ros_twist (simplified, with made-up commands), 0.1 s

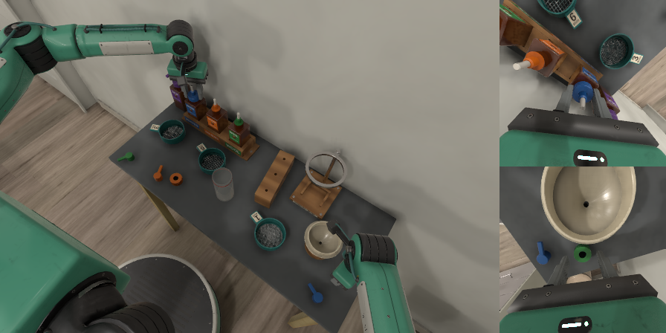R 418 -534 826, 0 0 -100, 95 -30 0, 54. L 683 107 916, 0 0 -100, -34 94 0, 37. Base. Camera 175 -392 1617, 44 25 -86, 49 -87 0

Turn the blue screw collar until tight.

right_twist: {linear: {x: 0.000, y: 0.000, z: 0.000}, angular: {x: 0.00, y: 0.00, z: 0.00}}
right_gripper: {position: 0.054}
left_twist: {linear: {x: 0.004, y: 0.005, z: -0.001}, angular: {x: 0.02, y: 0.02, z: -0.01}}
left_gripper: {position: 0.048}
cmd_vel: {linear: {x: 0.000, y: 0.000}, angular: {z: 0.00}}
